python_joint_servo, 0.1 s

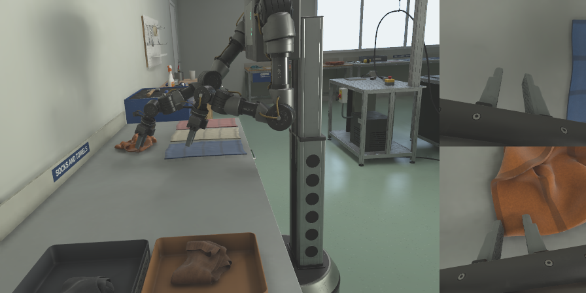R joints 37 -12 -14 37 28 -50 14, 681 -150 854, 42 -16 -89, -36 -93 0, 29. L joints -6 6 -20 119 -1 -89 10, 415 164 935, 37 -7 -93, -20 -98 0, 30. Torso joints 940. Base. Camera 339 1625 1321, -3 -96 -27, -100 5 -5
right.servo_j([0.637, -0.212, -0.251, 0.646, 0.495, -0.875, 0.236])
right.gripper.move(0.029)
left.servo_j([-0.103, 0.108, -0.350, 2.071, -0.012, -1.560, 0.182])
left.gripper.move(0.030)
torso.move(0.940)
base.move(0.000, 0.000, 0.000)

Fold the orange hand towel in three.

right.servo_j([0.649, -0.216, -0.246, 0.602, 0.486, -0.846, 0.259])
